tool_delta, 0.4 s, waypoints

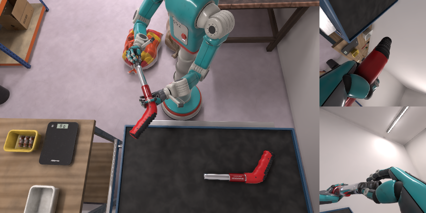R -125 588 397, 31 -1 -95, -61 -77 -19, 12, tips 11 21 83, 16 41 83, 4 44 84, -7 27 38, -14 27 35. L -87 561 212, -56 -76 -33, 69 -65 32, 0, tips 9 -28 78, 11 -36 79, 2 -35 79, -8 -38 80, -20 -38 71. Camera 1685, -6 94 33, 100 6 0

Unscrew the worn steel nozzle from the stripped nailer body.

R499501501500499426488t498517493i499494498m500489495r500501499l500501500 L501500501500500500500t502480488i502512495m500500500l501501500
